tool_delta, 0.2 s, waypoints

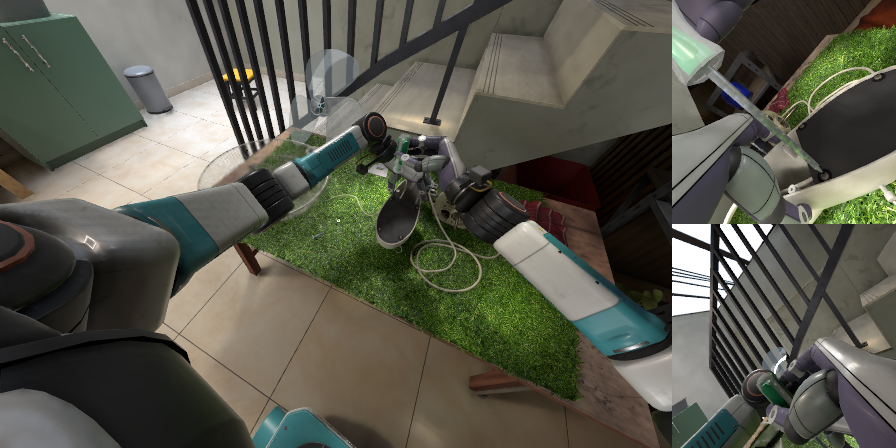R 146 271 433, -86 14 49, 44 -28 85, 17, tips 16 30 121, 21 63 123, 5 62 123, -12 60 119, -27 59 108. L 211 451 486, 24 97 8, -89 18 42, 71, tips 15 -6 122, 22 -96 121, 3 -89 123, -12 -87 120, -28 -88 105. Camera 544, 0 77 64, 100 0 0

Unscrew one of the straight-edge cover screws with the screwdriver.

R498502501500500500485t502528487i500482495m500491496r500498499 L500500500500500500485t500485499i500505501m500507499r500500500l500500500
